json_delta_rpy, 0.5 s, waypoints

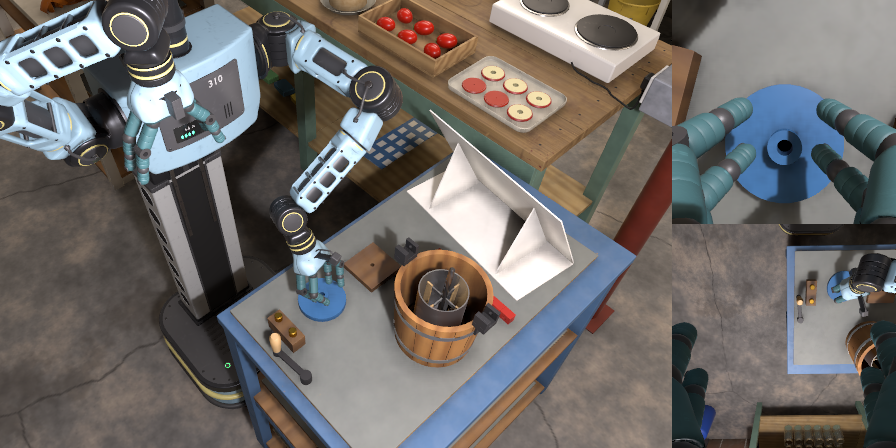R 372 -176 592, 0 0 -100, 0 100 0, 112, tips 19 -66 131, 19 66 131, -19 66 131, -19 -66 131. L 445 47 70, 41 11 -91, 26 -97 0, 42, tips 18 29 131, 19 -29 131, -19 -29 131, -19 29 131. Base. Camera 1019 -422 1199, -48 42 -77, 66 75 0

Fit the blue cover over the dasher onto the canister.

{"right": {"rotation": {"roll": 0.0, "pitch": -0.1, "yaw": 0.0}}, "left": {"position": {"x": 1.7, "y": 0.0, "z": -23.6}, "rotation": {"roll": 0.0, "pitch": 0.1, "yaw": 0.5}, "grip": 0.38, "thumb": {"thumb_x": 0.0, "thumb_y": -0.1, "thumb_z": 0.0}, "index": {"index_x": 0.0, "index_y": -0.9, "index_z": 0.0}, "middle": {"middle_x": 0.0, "middle_y": -0.3, "middle_z": 0.0}, "ring": {"ring_x": 0.0, "ring_y": 0.1, "ring_z": -0.2}}, "base": {"forward": -0.1, "left": 0.0, "turn_left": 0.0}}
